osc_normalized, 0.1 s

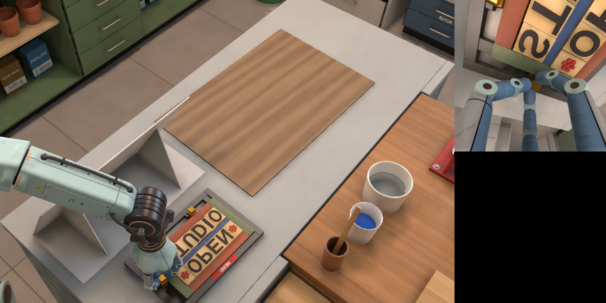R -173 -658 40, -6 0 -100, -83 -56 5, 9, tips 0 -7 141, 16 8 147, -11 5 146. Base. Camera -673 -724 1116, 61 -10 -79, -16 -99 1

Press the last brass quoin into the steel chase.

[0.000, 0.000, 0.000, 0.000, 0.000, 0.000, 0.85, 0.000, -0.026, 0.022, 0.026, 0.016, 0.005, -0.061, 0.034, 0.017, 0.000, 0.000, 0.000]
